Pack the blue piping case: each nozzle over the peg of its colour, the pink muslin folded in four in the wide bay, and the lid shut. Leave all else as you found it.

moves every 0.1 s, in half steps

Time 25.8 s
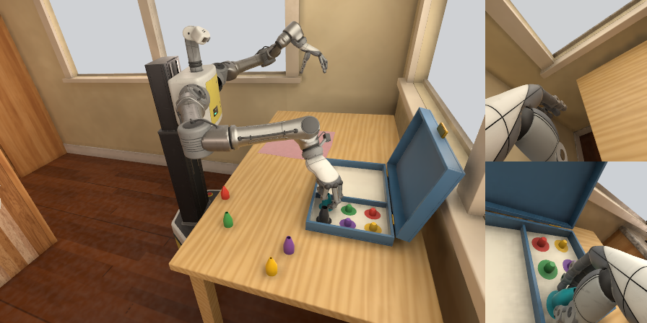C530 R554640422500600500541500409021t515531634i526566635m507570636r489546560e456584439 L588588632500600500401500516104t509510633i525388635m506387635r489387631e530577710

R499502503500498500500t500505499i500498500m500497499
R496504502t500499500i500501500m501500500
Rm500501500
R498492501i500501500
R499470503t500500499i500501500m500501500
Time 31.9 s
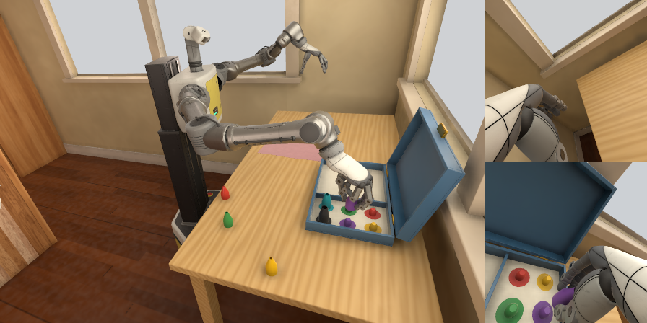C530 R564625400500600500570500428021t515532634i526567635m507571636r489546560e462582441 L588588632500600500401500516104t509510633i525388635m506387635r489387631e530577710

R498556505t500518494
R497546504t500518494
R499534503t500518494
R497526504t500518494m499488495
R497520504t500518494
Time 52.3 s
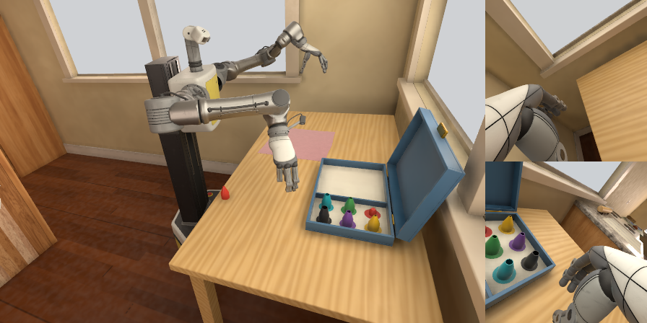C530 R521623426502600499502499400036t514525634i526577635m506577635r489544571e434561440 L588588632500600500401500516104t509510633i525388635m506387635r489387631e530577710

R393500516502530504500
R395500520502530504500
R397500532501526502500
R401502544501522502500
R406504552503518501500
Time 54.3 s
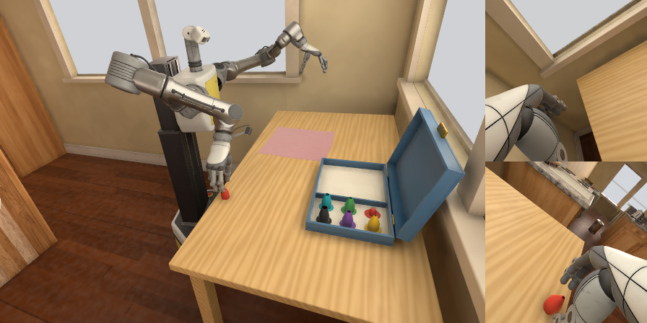C530 R470634448500600500464500407046t513520634i526582635m506582635r489544571e411535455 L588588632500600500401500516104t509510633i525388635m506387635r489387631e530577710

R499546498
R497532499
R498514501
hold
R498498501
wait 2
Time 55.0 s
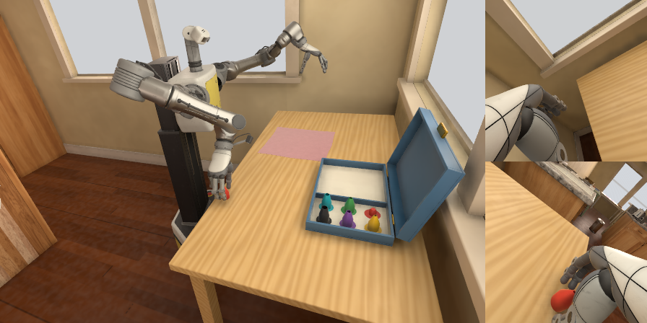C530 R471642447500600500464500407047t513519634i526583635m506583635r489544571e414539452 L588588632500600500401500516104t509510633i525388635m506387635r489387631e530577710

hold
R498504501t501505500i500497500m500496500
R498508501t501508500i500493500m500493500
Rt502511500i500491500m500490500
Rt502511500i500490500m500490500
Rt501509500i500489500
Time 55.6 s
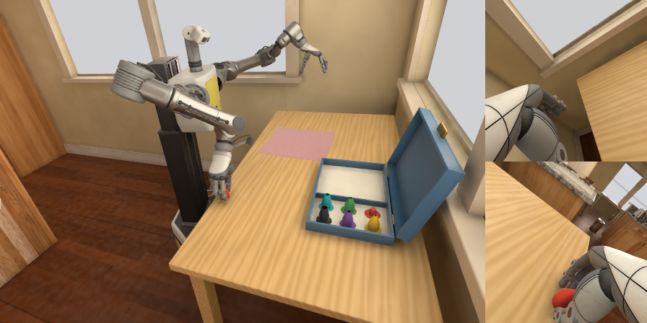C530 R471643447500600500464500407027t515530634i526573635m506573636r489544571e415540451 L588588632500600500401500516104t509510633i525388635m506387635r489387631e530577710

Rt500498500i500496500m500499500
Ri500498500m500500499
R498496501t501511497i499497499m500493498r500500499
R498474501t502523494i498491497m500488496r500500497
R500448500t503530490i498487495m500485494e474478519
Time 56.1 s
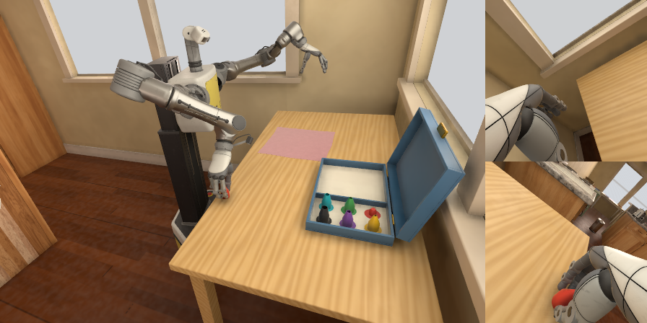C530 R471641447500600500464500407022t515531634i525568635m507571636r489544570e414539452 L589588632500600500401500516104t509510633i525388635m506387635r489387631e530577710

R504420498t503527490r500500497
R516408492t502527490i498487495m499484493r500500497
R543428475500496500500t502527490i498487496r500500497
R571458455502492499500t502527491r500500497
R588484444502490499500t502527490r500501497
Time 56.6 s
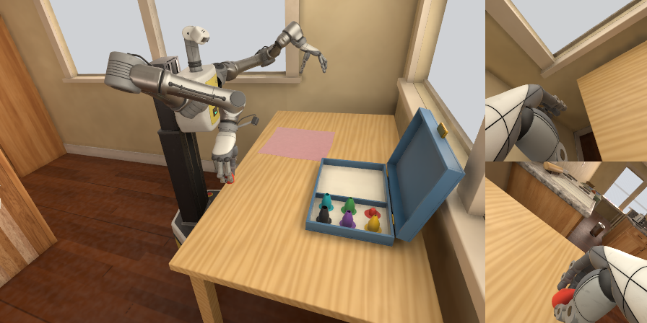C530 R477623443500600500465500406021t516532634i526567635m506571635r489544565e411536455 L588587633500600500401500516104t509510633i525388635m506387635r489387631e530577710

R593496444500492500500t502527490r500501497
R593500446497492499500t502527490m500485494r500501497
R595500449497490499500t502527490r500501498
R597500457497488499500t502527490r500501498
R602502466499488498500t502527490r500502499
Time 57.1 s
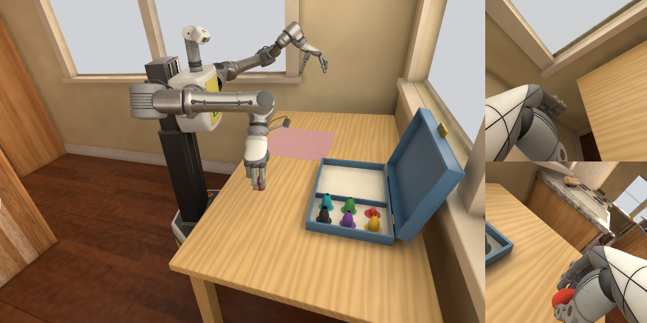C530 R505622427499600501475501403021t516532634i526567635m507571635r489546561e427555443 L588588632500600500401500516104t509510633i525388635m506387635r489387631e530577710

R606502478498486496500t502527490
R608502486496486497500t502527490
R609500487496486497500t502527490e596560494
R611500486497486499500t502527490
R609498483497484499500t502527490
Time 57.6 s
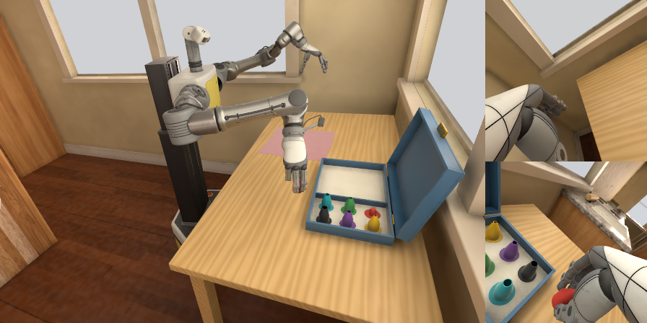C530 R534623422499600502487501401021t516532634i526567635m507571635r489547560e451573439 L588588632500600500401500516104t509510633i525388635m506387635r489387631e530577710

R608500481496484497500t502527490
R607500479496486497500t502527490
R606500478496486497500t502527490
R607500475496486497500t502527490
R606500473496486497500t502527491
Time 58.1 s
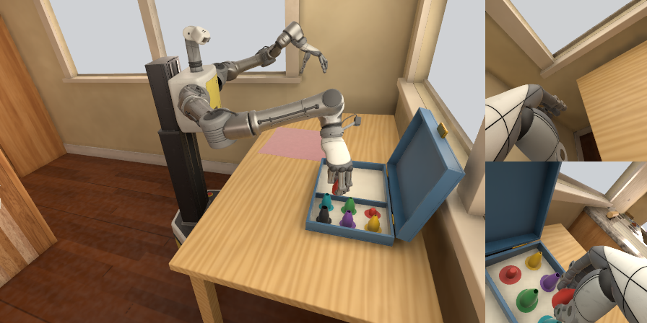C530 R563623415499600502500502400021t516532634i526567635m507571635r489547560e476580446 L588588632500600500401500516104t509510633i525388635m506387635r489387631e530577710

R602498475496486497500t502527491
R593498475495488496500t502527490
R574498481495492496500t502527490
R551498489496494497500t502527490
R525498496496496497500t502527490
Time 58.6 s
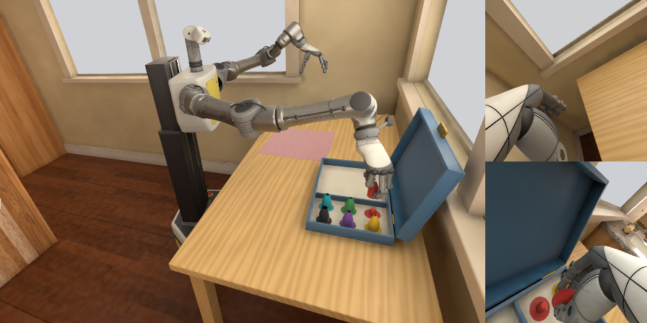C530 R585623409499600502509502400021t515532634i526567635m507571635r489547560e498578459 L589588632500600500401500516104t509510633i525388635m506387635r489387631e530577710

Rt502527490
Rt502527490
Rt502527490
R498504501t502527490
R501526502497500499500t502527490
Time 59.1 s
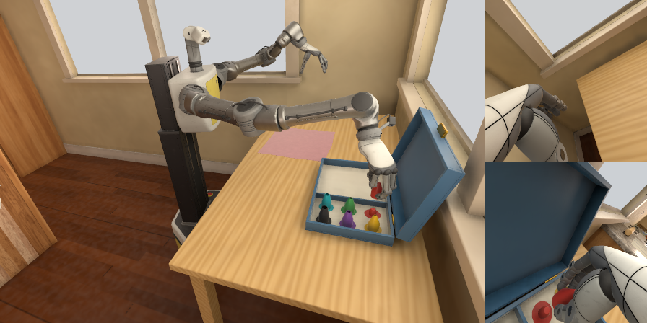C530 R586624409500600500510500400021t515532634i526567635m507571635r489547560e498579460 L588588632500600500401500516104t509510633i525388635m506387635r489387631e530577710

R501550502t502527490
R498554501t502527490
R498546501t502527490
R496536502t502527490
R497526504t502527490
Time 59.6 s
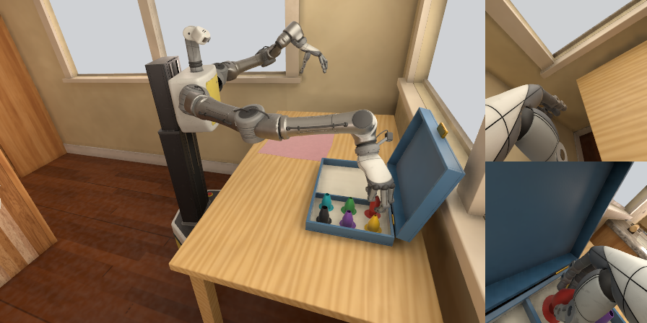C530 R586636409500600499510499400021t515532634i526567635m507571635r489547560e499585460 L588588632500600500401500516104t509510633i525388635m506387635r489387631e530577710

R497520504t502527490
R496516502t502527490i497488496
Rt502527490
R498500501t502527490
Rt502527490
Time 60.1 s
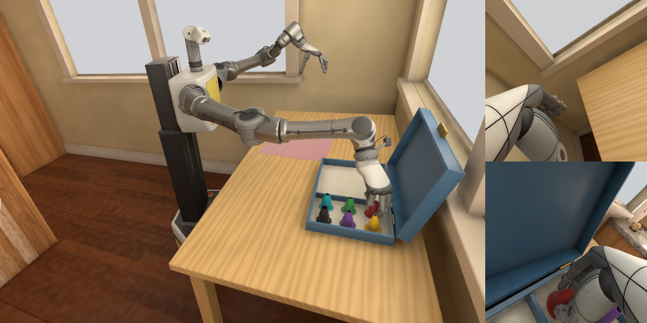C530 R586640409500600500510500400021t515532634i525567635m507571635r489547560e498587460 L588588632500600500401500516104t509510633i525388635m506387635r489387631e530577710

Rt502528490
Rt501528490
Rt501528490 Lr500502500
Rt501528490 Lr499521500
Rt501528490 Li501500500r499555485
Rt501528490 Lr500562458
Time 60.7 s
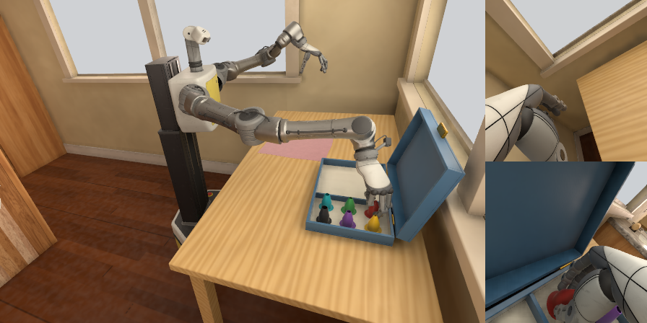C530 R586640409500600499510499400021t515532634i525567635m507571635r489547560e498587460 L588588632500600500401500516104t509510633i525388635m506387635r488402632e530577710

Rt501528490 Lr501543444
Rt501528490 Lr502514458
Rt501528490
Rt501528490
R498498501t500521493i499491497m499488495 L496500497t501496501i500502501m500502500r500500498
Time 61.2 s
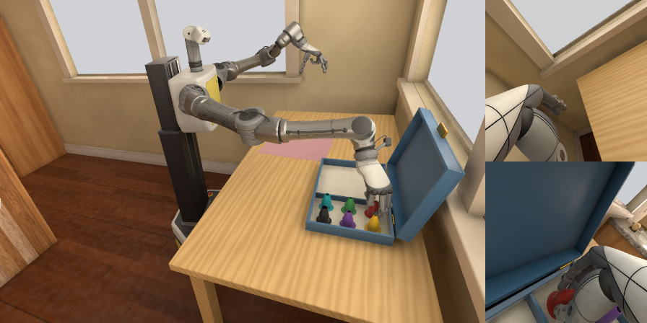C530 R586640409500600499510499400021t515532634i525567635m507571635r489547560e498587460 L588588632500600500401500516104t509510633i526388635m506387635r490456572e530577710

R498500501t500507498i500497499m500496499 L491510482500502500500t501493501i500506501m500505500
R498504501t500499500i500501500m501500500 L485520463500504500500t501491500i500509500m500508500
Rm500501500 L479532439500508500500t502490500i500508499m500510500
R498494501i499501500m500501500 L473542424500512500500t502490500m500511500
R496470502t500501500i500501500m500501500 L469546417500512500500t502490500i500505499m500511500
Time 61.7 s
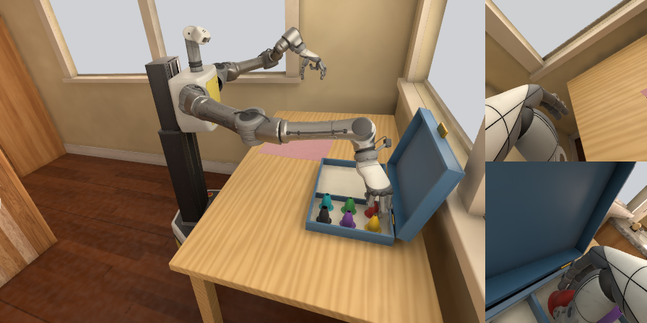C530 R586641409500600499510499400025t515529634i525569635m507572636r489547560e499587460 L584594620500600500402500521081t511497634i526399635m506399635r489456571e535581704

R495444503t500498500i500503500m500503500 L468546415500512500500t501495500i500507500m500511500
R491418514500498500500t499494499i500507500m500507499r500499503 L468546415497512499500t501496500m500505500
R486410533500494500500t499495499m500505499r500497507e484472486 L467548416497512499500t501496500i500506500m500505500
R475434563500484500500t500497500m500502500r500497507e458494468 L467548416500512500500i500506500
R462470590501474502500m500499500r500498506 L468546415500512500500t500496500i500503500
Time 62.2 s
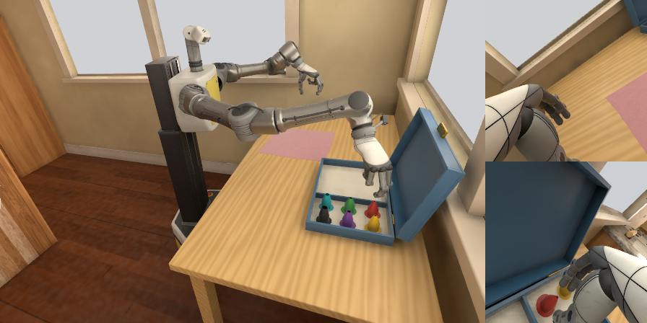C530 R584623416501600499515499401037t514524634i525576635m507578635r489544566e492581455 L577607597500600500405500532062t512488634i526409635m506411635r489456571e544589688

R455494603501470502500r500499504 L470548414498510501500t501483499i499509500m500509499r500500498
R455498608503472501500t500501500i500501500m500499500r500500503 L471548416497510499500t500498500i500502500m500501500r500500501
R456498609504472503500 L471546420499512498500t499504500i500499500m500498500r500500501
R456498609504470503500 L472540426499512498500i501497500
R455498608504470503500 L477530444498508501500e508516451
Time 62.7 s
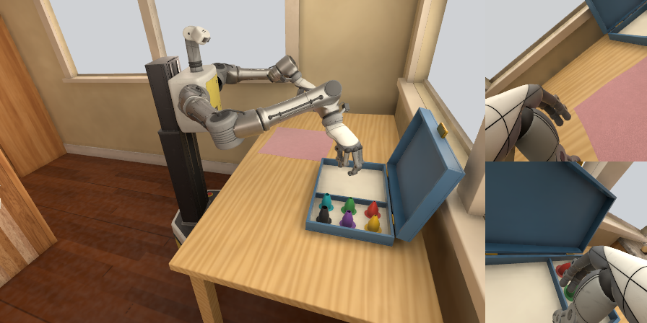C530 R574622440501600498538498408036t514524634i525577635m507577635r489544571e476581446 L570619576500600501409500540056t513485634i525412635m506412635r489456571e549597670

R454500609504472503500 L485520463498504501500t500501500
R454498610503470501500 L491510482
R456500609503470501500
R456500609502470504500
R456500609502472504500e508512502
